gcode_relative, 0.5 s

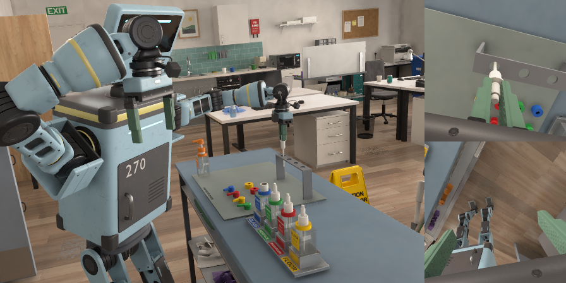R 361 -269 1335, 0 0 -100, 0 -100 0, 110. L 324 671 1070, 0 -1 -100, 71 -71 0, 11. Base. Camera 886 -922 1515, -49 84 -25, 87 48 -9

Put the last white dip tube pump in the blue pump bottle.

T2 G91 G1 X11.3 Y-64.7 Z68.3 A0.0 B0.0 C0.0 S0.3
